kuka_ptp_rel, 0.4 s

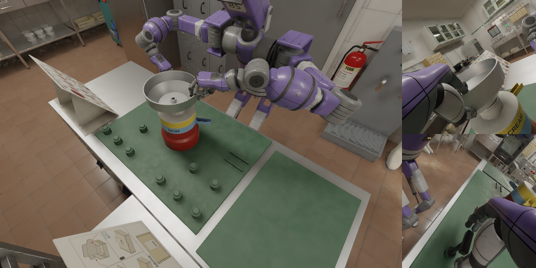R joints 114 95 -81 116 127 -80 -72, 340 -324 964, 0 1 -100, 0 100 1, 58, tips 15 10 125, 24 83 126, 6 84 125, -10 40 66. L joints 120 57 -67 116 101 -44 2, 500 49 1141, 23 -44 -87, -44 75 -50, 0, tips 14 -38 124, 24 -51 125, 4 -52 124, -10 -43 56. Torso joints 378. Base. Camera 892 434 1585, -46 -44 -77, -66 75 -4

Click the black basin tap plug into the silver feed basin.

R: GRIP(58.5)
L: PTP_REL {A1 0.45, A2 0.00, A3 -0.13, A4 0.84, A5 -0.65, A6 -0.36, A7 1.41}
